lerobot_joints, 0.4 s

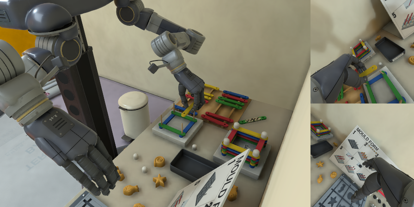R joints 99 74 -53 103 82 -91 -3, 371 -474 1052, 0 0 -100, 100 0 0, 96, tips 15 -12 123, 21 106 124, 4 106 125, -13 107 122, -28 104 102. L joints 12 63 -79 107 30 -95 69, 436 -40 913, 0 0 -100, -98 21 0, 13, tips 15 -33 125, 24 -61 125, 6 -61 125, -10 -41 65, -22 -39 58. Torso joints 545. Base. Camera 629 -660 1397, -38 72 -58, 90 43 -7
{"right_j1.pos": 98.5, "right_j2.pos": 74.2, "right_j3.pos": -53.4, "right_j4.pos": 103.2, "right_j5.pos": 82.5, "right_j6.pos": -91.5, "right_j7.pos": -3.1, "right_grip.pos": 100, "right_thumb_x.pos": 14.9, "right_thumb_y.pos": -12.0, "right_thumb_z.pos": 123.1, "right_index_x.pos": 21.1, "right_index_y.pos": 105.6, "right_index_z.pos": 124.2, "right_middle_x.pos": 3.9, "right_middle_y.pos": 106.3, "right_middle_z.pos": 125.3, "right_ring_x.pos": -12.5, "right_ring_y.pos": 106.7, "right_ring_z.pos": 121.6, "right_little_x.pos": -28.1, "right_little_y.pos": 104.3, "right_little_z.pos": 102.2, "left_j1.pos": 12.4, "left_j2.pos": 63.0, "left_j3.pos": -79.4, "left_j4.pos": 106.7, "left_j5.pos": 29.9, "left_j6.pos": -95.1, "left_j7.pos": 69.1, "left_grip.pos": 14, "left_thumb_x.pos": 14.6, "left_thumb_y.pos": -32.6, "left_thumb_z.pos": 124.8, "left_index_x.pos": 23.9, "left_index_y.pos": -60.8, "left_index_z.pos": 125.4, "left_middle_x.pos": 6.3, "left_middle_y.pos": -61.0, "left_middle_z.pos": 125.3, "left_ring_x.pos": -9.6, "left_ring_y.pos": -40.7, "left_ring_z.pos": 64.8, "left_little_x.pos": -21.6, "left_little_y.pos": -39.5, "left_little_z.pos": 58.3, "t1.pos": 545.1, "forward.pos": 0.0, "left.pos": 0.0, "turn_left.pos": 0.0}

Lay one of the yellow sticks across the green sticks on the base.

{"right_j1.pos": 98.5, "right_j2.pos": 74.2, "right_j3.pos": -53.4, "right_j4.pos": 103.3, "right_j5.pos": 82.5, "right_j6.pos": -91.5, "right_j7.pos": -3.2, "right_grip.pos": 100, "right_thumb_x.pos": 14.9, "right_thumb_y.pos": -12.0, "right_thumb_z.pos": 123.1, "right_index_x.pos": 21.1, "right_index_y.pos": 105.6, "right_index_z.pos": 124.3, "right_middle_x.pos": 3.9, "right_middle_y.pos": 106.3, "right_middle_z.pos": 125.3, "right_ring_x.pos": -12.6, "right_ring_y.pos": 106.7, "right_ring_z.pos": 121.6, "right_little_x.pos": -28.2, "right_little_y.pos": 104.3, "right_little_z.pos": 102.2, "left_j1.pos": 10.4, "left_j2.pos": 62.0, "left_j3.pos": -80.2, "left_j4.pos": 105.8, "left_j5.pos": 28.1, "left_j6.pos": -95.9, "left_j7.pos": 71.6, "left_grip.pos": 0, "left_thumb_x.pos": 14.9, "left_thumb_y.pos": -35.6, "left_thumb_z.pos": 124.0, "left_index_x.pos": 23.6, "left_index_y.pos": -59.1, "left_index_z.pos": 124.9, "left_middle_x.pos": 6.2, "left_middle_y.pos": -59.8, "left_middle_z.pos": 124.8, "left_ring_x.pos": -9.6, "left_ring_y.pos": -40.8, "left_ring_z.pos": 64.7, "left_little_x.pos": -21.5, "left_little_y.pos": -39.5, "left_little_z.pos": 58.2, "t1.pos": 545.1, "forward.pos": 0.0, "left.pos": 0.0, "turn_left.pos": 0.0}
